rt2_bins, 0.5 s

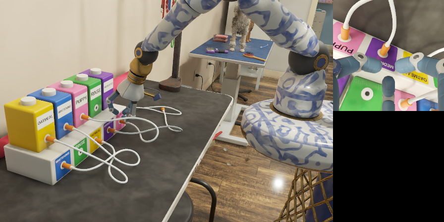R 618 -101 112, 32 -15 -94, 48 88 2, 20, tips 0 -18 133, 16 9 133, -16 9 133. Base. Camera 529 910 582, -6 -91 -40, -100 4 7

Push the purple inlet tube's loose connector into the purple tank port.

0 79 77 151 134 137 79 201 128 124 128 131 129 128 125 130 128 128 128 128
